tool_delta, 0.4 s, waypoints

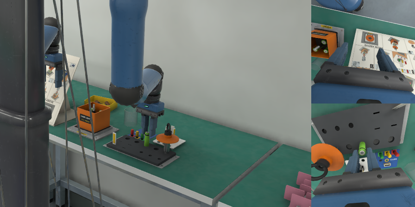R 24 696 1608, 0 100 -1, -82 1 57, 24. L -381 585 1786, 0 100 0, -82 0 57, 79. Base. Camera 765, 2 34 94, 100 -7 0

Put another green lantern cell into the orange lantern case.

R500500500500500500484 L500500500 B500500500
